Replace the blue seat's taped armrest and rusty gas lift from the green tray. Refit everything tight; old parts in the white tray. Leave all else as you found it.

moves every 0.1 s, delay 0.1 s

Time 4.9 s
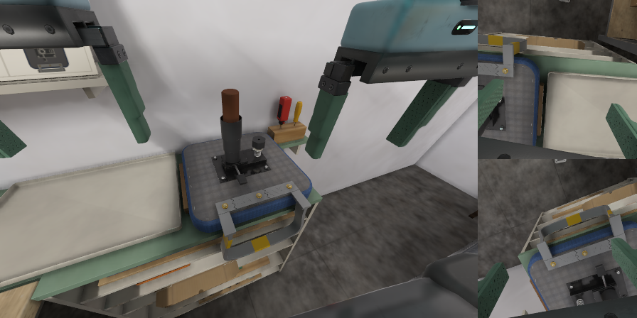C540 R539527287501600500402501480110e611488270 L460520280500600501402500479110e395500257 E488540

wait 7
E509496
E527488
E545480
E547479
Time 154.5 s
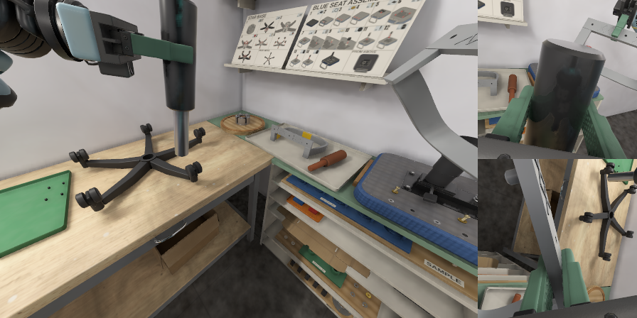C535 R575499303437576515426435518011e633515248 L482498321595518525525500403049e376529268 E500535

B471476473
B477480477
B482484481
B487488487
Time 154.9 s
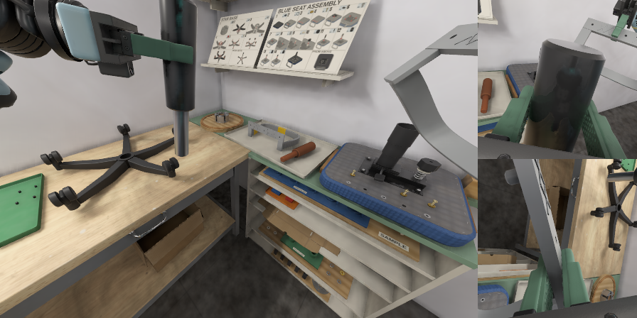C535 R575499303437576515426435518011e633515248 L482498321595518525525500403049e376529268 E500535

B492493493
B498497497
B505497495
B512492490
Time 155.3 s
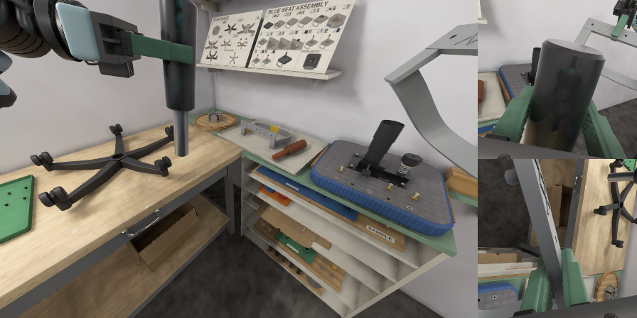C535 R575499303437576515426436518011e633515248 L482498321595517525525501403049e377529269 E500535

B520486483
B527481476
B534476470
B540471466
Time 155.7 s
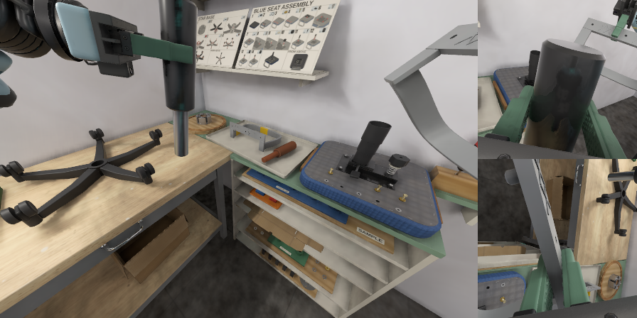C535 R576499303437576515426436518011e633515248 L482498321595518525525500403049e377529268 E500535

B545468462
B548465458
B551463455
B553461454
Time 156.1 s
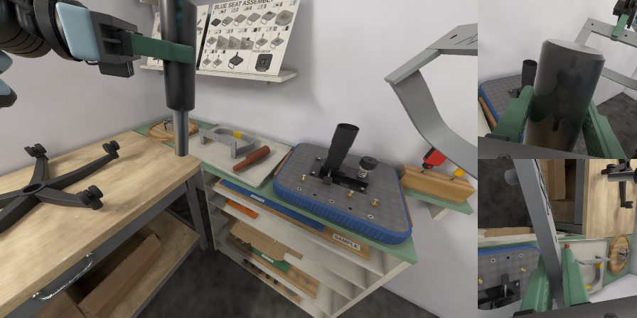C535 R575499303437576515426436518011e633514248 L482498321595518525525500403049e377529268 E500535

B554461453
B553461453
B552462454
B550464457
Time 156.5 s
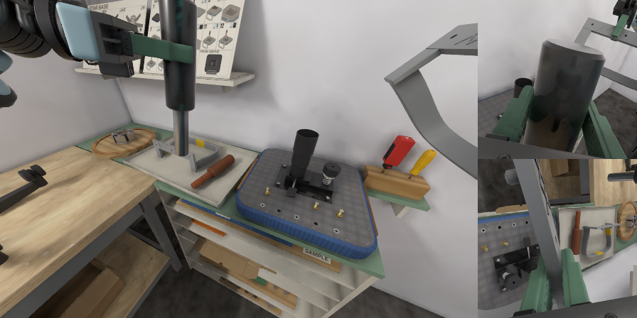C535 R575499303437576515426436518011e633514247 L482499321595518525525500403049e377529268 E500535

B546467460
B541470464
B536474468
B530479473
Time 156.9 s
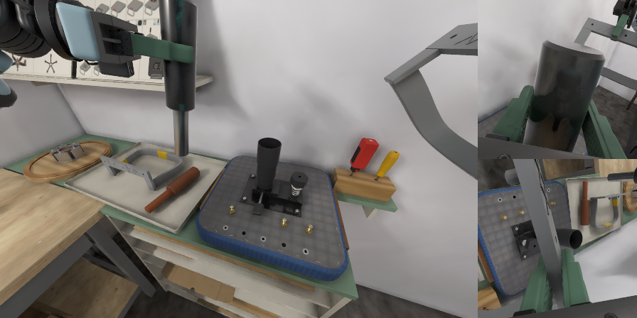C535 R575499303437576515426435518011e633514247 L482499321595518525525500403049e377529267 E500535

B524484479
B517489486
B509494493
hold
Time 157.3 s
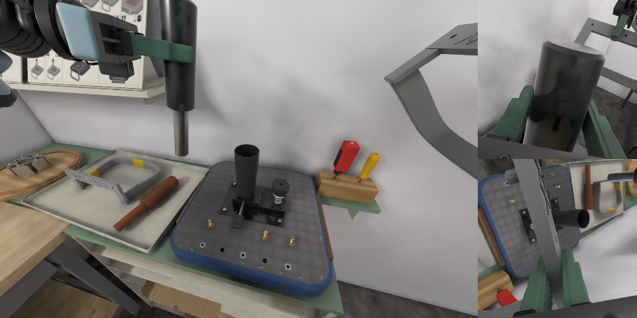C535 R575499303437576515426435518011e633514247 L482499321595518525525500403049e376529267 E500535

hold
hold
hold
hold
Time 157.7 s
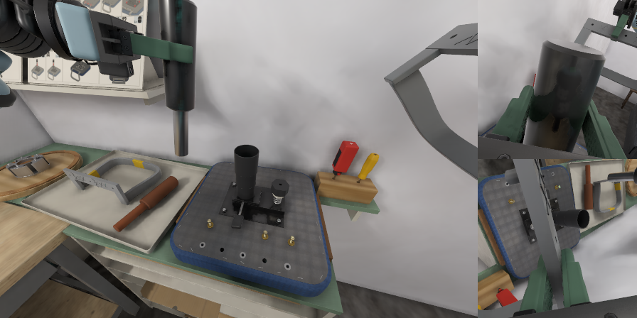C535 R575499303437576515426436518011e633514248 L482498321595518525525500403049e377529268 E500535

hold
hold
hold
hold
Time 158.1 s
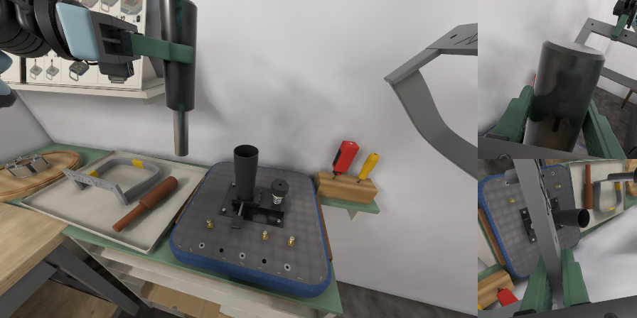C535 R575499303437576515426435518011e633514248 L482498321595518525525500403049e377529268 E500535

hold
L518501511501500497500
L537503523502500493500
L547505528502500492500
L546504528502499492500
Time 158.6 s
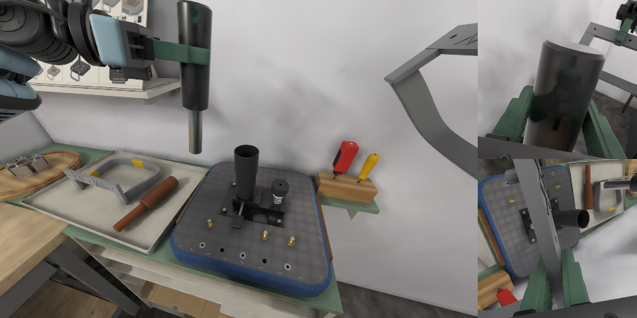C535 R575499303437576515426436518011e633515248 L492500328596511525525500403049e385531277 E500535

L544503527502499492500
L540503524502500493500
L525501515501500495500
hold
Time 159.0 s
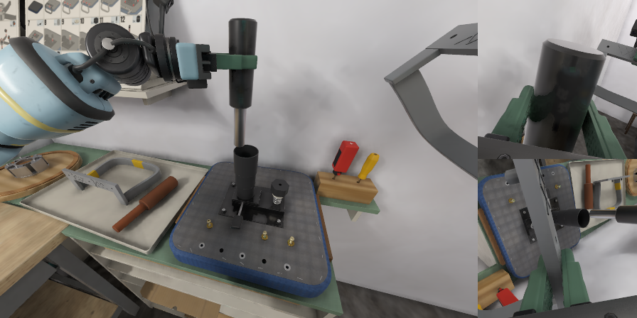C535 R575499303437576515426435518011e633514248 L510502339597501526526500403049e399535287 E500535

hold
hold
hold
hold
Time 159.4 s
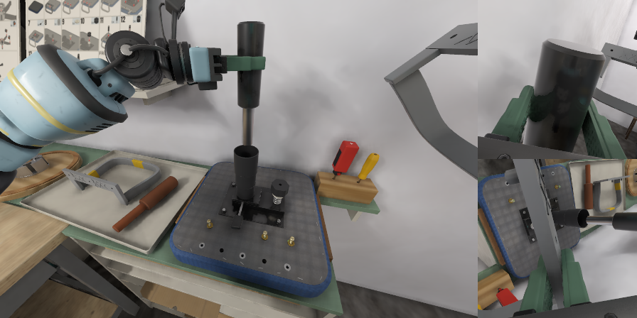C535 R575499303437576515426436518011e633514248 L511502340597500526526500403049e399534287 E500535

L501497499
L501497498
hold
hold
